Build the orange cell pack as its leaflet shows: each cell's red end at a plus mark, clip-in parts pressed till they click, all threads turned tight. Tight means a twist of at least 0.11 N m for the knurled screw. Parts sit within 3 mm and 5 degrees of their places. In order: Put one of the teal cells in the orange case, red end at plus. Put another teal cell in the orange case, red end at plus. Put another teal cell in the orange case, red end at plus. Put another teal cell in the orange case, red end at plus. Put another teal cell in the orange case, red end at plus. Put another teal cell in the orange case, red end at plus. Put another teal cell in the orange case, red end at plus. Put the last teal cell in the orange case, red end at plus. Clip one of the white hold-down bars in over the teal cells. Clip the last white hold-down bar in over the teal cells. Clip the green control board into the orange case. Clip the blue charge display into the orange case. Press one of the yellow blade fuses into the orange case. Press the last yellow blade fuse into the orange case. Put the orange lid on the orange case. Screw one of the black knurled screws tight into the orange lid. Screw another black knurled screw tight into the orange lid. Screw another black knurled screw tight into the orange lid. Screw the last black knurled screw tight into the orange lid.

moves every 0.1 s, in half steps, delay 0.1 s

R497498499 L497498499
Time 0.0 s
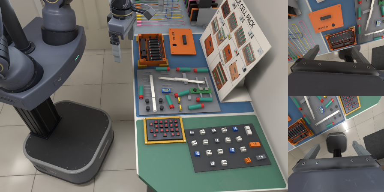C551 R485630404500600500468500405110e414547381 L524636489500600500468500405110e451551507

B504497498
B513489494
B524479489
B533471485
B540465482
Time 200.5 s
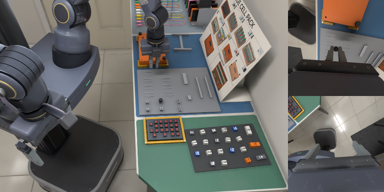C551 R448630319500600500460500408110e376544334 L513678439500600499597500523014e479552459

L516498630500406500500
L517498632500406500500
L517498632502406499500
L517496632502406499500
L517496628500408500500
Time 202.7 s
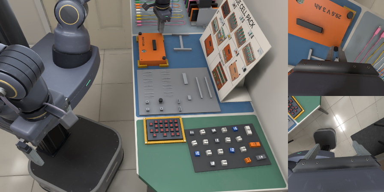C551 R448630319500600500460500408110e376544334 L523683506500600500468500595014e486562476

L498510501
hold
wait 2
L497498499
hold
L499502498
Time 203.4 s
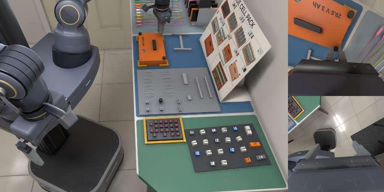C551 R448630319500600500460500408110e376544334 L523685506500600500468500595014e487563477

L497506499
L497506499500526500500
L497502499500572500500
L497502499500606500500
L497502499500618500500
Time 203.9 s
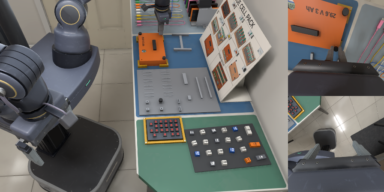C551 R448630319500600500460500408110e376544334 L523686506500600500492500600014e487563478

L497502499500620500500
L497502499500618500500
L497502499500618500500e481502534
L499502498500620500500
L499502498500616500500
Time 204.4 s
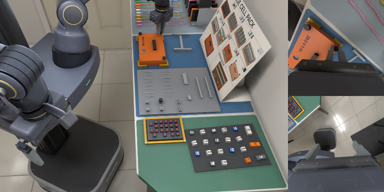C551 R448630319500600500460500408110e376544334 L523686506500600500586500552014e482563486

L499502498500620500500
L497502499500618500500
L497502499500620500500
L497502499500618500500
L497502499500618500500e482510531
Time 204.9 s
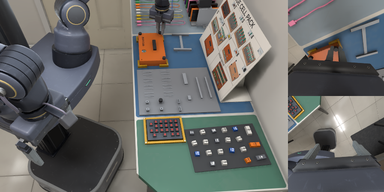C551 R448630319500600500460500408110e376544334 L523686506500600500585500448014e478564493

L497502499500616500500
L497502499500618500500
L497502499500620500500
L497502499500618500500
L497502499500618500500
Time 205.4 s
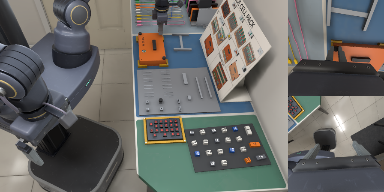C551 R448630319500600500460500408110e376544334 L523686506501600500492500400014e474566500

L497502499500620500500e485516529
L497502499500618500500
L497502499500618500500
L497502499500618500500
L497502499500620500500
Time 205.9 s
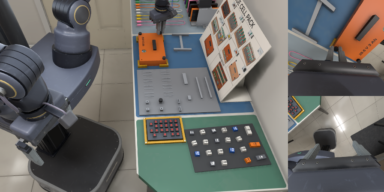C551 R448630319500600500460500408110e376544334 L523686506500600500408500461014e470570506

L497502499500620500500e484520527
L497502499500618500500
L497502499500618500500
L499502498499620498500
L499502498499618498500e484524527
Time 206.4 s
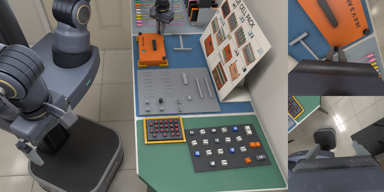C551 R448630319500600500460500408110e376545334 L523686506500600500425500566014e466574512

L499502498500616500500
L499502498500594500500
L499502498499546498500
hold
hold
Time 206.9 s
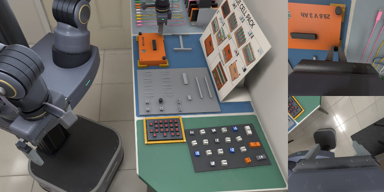C551 R448630319500600500460500408110e376544334 L523686506500600500498500600014e463578517

L499502498500500500510
L499502498500500500508
hold
hold
hold
L497498499
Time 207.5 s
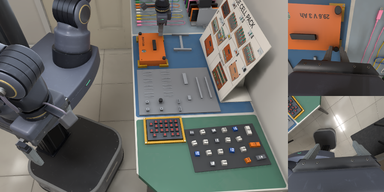C551 R448630319500600500460500408110e376544334 L523687506500600500500500600022e463578517

L497498499500492500500
L497498499500452500500
L497498499500410500500
L497498499500392500500e511484483
L499498498500388500500
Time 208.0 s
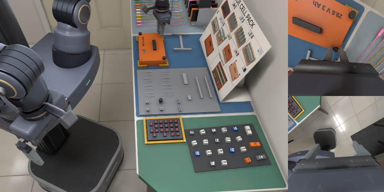C551 R448630319500600500460500408110e376544334 L523687506500600500466500594022e464576515

L498498501500386500500
L498496501500386500500
L500496500500388500500
L499498498500386500500e511488481
L499498498500386500500
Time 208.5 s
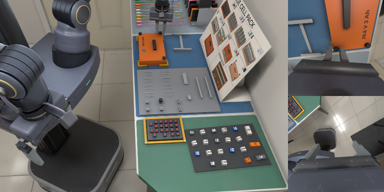C551 R448630319500600500460500408110e376544334 L523687506500600500400500506022e468572509

L497498499500386500500
L497498499500390500500
L497498499500388500500
L497498499500388500500
L497498499500388500500
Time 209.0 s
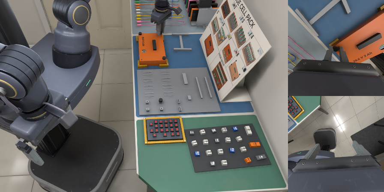C551 R448630319500600500460500408110e376545334 L523686506501600500446500416022e472568503

L497498499498388501500e513494484
L500498500500386500500
L498500501500386500500
L497498499500388500500
L497498499500388500500
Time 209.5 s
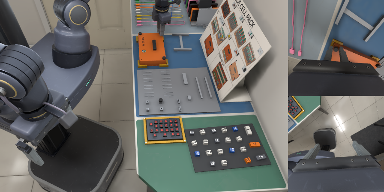C551 R448630319500600500460500408110e376544334 L523687506500600500547500412022e476566497

L499498498500386500500e511496481
L498498501500386500500
L498498501500388500500
L499498498500388500500
L497498499500388500500
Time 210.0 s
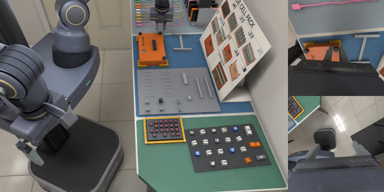C551 R448630319500600500460500408110e376545334 L523687506500600500600500499022e479564491

L498498501500388500500
L497498499499386498500
L497498499500390500500
L497498499500388500500e515500476
L500498500500388500500
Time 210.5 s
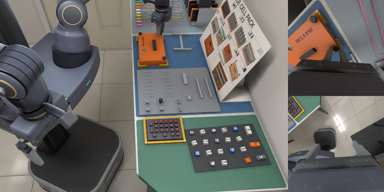C551 R448630319500600500460500408110e376545334 L523686506500600500550500587022e484563484

L498498501500390500500
L497498499500386500500
L497500499500396500500e526506456
L497498499500432500500
hold
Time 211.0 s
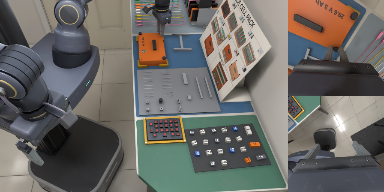C551 R448630319500600500460500408110e376544334 L523686506500600500455500589022e489564475

hold
hold
L498498501500500500478e506502491
hold
hold
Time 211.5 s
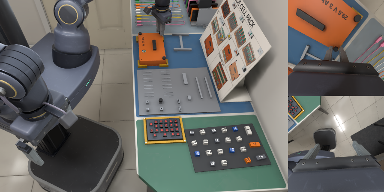C551 R448630319500600500460500408110e376544334 L523686506500600500451500587022e490564473

L498500501502508499500
L498500501502548499500e498500504
L498500501500590500500
L498500501500610500500
L498500501500612500500
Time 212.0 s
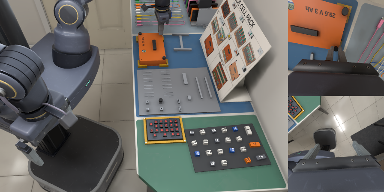C551 R448630319500600500460500408110e376544334 L523686506500600500493500600014e490564474

L498500501500614500500
L498500501500612500500
L498500501500614500500
L498500501500614500500
L498500501500614500500e480500535
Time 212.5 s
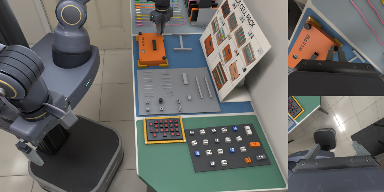C551 R448630319500600500460500408110e376544334 L523686506500600500584500554014e485563481

L498500501500612500500
L498500501500612500500
L498500501500610500500
L498500501500612500500
L498500501500614500500
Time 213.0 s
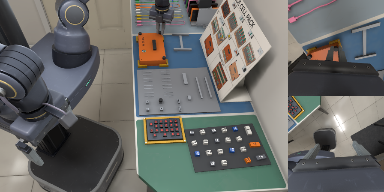C551 R448630319500600500460500408110e376544334 L523686506500600500589500454014e481564489

L498500501500612500500
L498500501500610500500
L498500501500612500500
L500500500500612500500
L500500500500612500500
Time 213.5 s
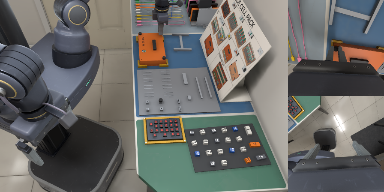C551 R448630319500600500460500408110e376544334 L523686506500600500502500400014e477565496

L500500500500612500500e483512528
L500500500500614500500
L500500500499612498500
L500500500499612498500
L499500498500612500500
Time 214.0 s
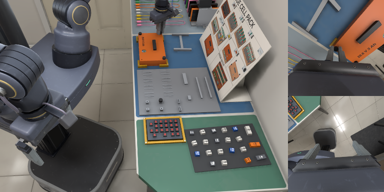C551 R448630319500600500460500408110e376545334 L523686506500600500414500449014e472568502

L499500498500612500500
L499500498500612500500
L497500499500612500500
L497500499500612500500e484518527
L497500499500614500500
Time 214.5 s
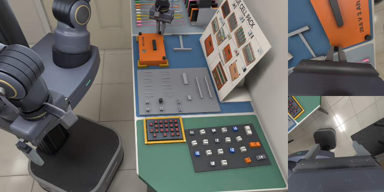C551 R448630319500600500460500408110e376545334 L523686506500600500413500550014e469571508

L497500499500614500500e480524532
L497500499500612500500
L497500499500604500500
L497500499500564500500
hold
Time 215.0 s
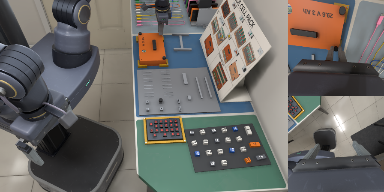C551 R448630319500600500460500408110e376544334 L523686506500600500495500600014e464576515

hold
hold
L497500499500500500510
L497500499500500500508
hold
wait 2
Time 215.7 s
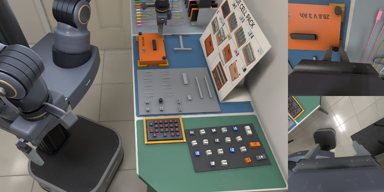C551 R448630319500600500460500408110e376544334 L523687506500600500499500600023e464576515

hold
L499498498500474500500
L499498498500428500500
L498496501500398500500
L500496500500390500500e511484483
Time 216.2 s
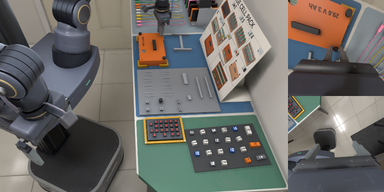C551 R448630319500600500460500408110e376544334 L523687506500600500464500593022e465575514

L497498499500386500500
L498500501500384500500
L499498498500386500500
L499498498500386500500
L497498499500386500500
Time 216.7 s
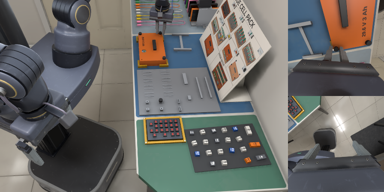C551 R448630319500600500460500408110e376544334 L523687506500600500401500514022e469571508

L497498499500386500500e511490481
L497498499500386500500
L498498501500386500500
L500498500500386500500
L497498499500386500500
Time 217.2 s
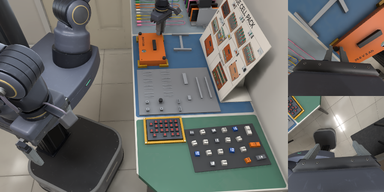C551 R448630319500600500460500408110e376544334 L523687506500600500440500420022e473567502

L497498499500386500500
L497498499500384500500
L500498500500388500500e512494482
L498498501500386500500
L497498499500386500500
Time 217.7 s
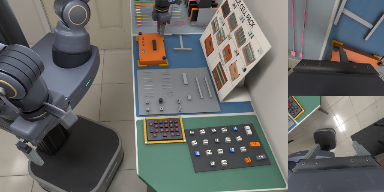C551 R448630319500600500460500408110e376544334 L523687506500600500532500405022e477565496

L499498498500388500500
L497498499500388500500
L497498499500386500500
L497498499499386498500
L498498501499388498500
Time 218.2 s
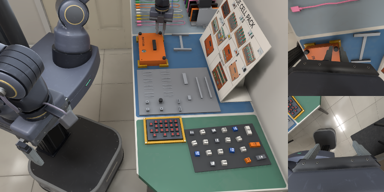C551 R448630319500600500460500408110e376544334 L523686506500600500600500494022e481564489

L497498499500386500500e513500480
L499500498500388500500
L497500499500386500500
L497498499500386500500
L498498501500386500500
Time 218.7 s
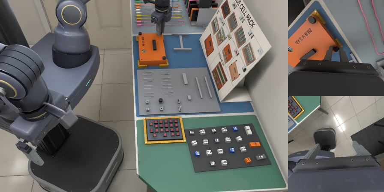C551 R448630319500600500460500408110e376544334 L523687506500600500553500585022e485563482

L498498501500388500500
L498498501500386500500
L497498499500386500500
L497498499500410500500e525512455
L497498499500456500500
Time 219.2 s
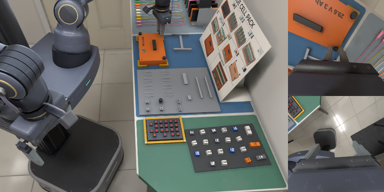C551 R448630319500600500460500408110e376544334 L523686506500600500452500588022e491565473

hold
hold
hold
L499500498500500500478
Le506502491
hold
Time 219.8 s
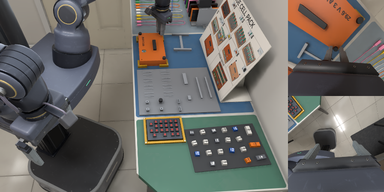C551 R448630319500600500460500408110e375545334 L523687506500600500443500582022e493566469

L498498501500508500500
L498498501502548499500e494498506
L498498501502590499500
L497498499500610500500
L497498499500614500500
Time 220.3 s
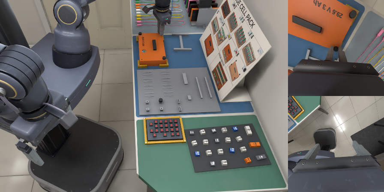C551 R448630319500600500460500408110e376545334 L523687506500600500474500597014e492565470

L497498499500614500500
L498498501500616500500
L498498501500614500500
L498498501500614500500
L498498501500614500500
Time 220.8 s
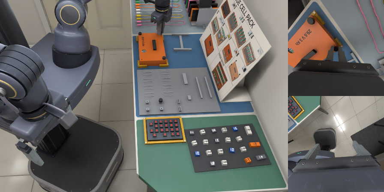C551 R448630319500600500460500408110e376545334 L523687506500600500572500569014e487564478

L498498501500612500500
L498498501500612500500
L498498501500614500500
L498498501500614500500
L500498500500616500500
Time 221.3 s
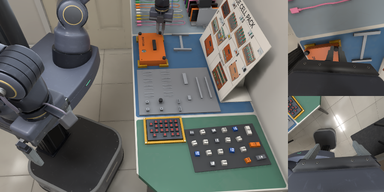C551 R448630319500600500460500408110e376545334 L523687506500600500595500470014e483563486

L500498500500614500500e480504532
L500498500500612500500
L498498501500614500500
L498498501500612500500
L498498501500614500500
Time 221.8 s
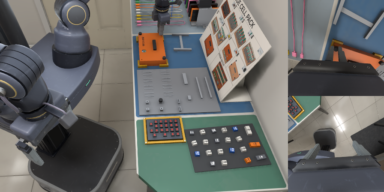C551 R448630319500600500460500408110e376545334 L523687506500600500519500402014e478565494

L500498500500612500500
L500498500499616498500
L499498498499614498500
L499498498500612500500
L499498498500614500500
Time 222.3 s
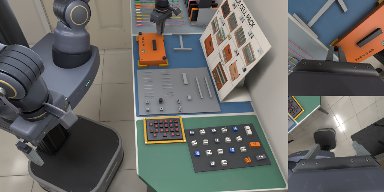C551 R448630319500600500460500408110e376545334 L523687506500600500423500436014e474567500

L499498498500614500500
L497498499500614500500e483514528
L497498499500612500500
L497498499500614500500
L497498499500612500500
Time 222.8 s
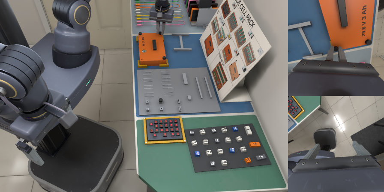C551 R448630319500600500460500408110e376544334 L523687506500600500407500537014e470570506

L497498499500616500500e482520531
L497498499500614500500
L497498499500606500500
L497498499500566500500
L497498499500526500500
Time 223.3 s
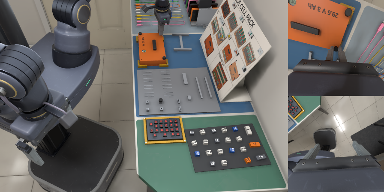C551 R448630319500600500460500408110e376544334 L523687506500600500484500599014e466574513

hold
hold
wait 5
L496498501500500500510
hold
hold
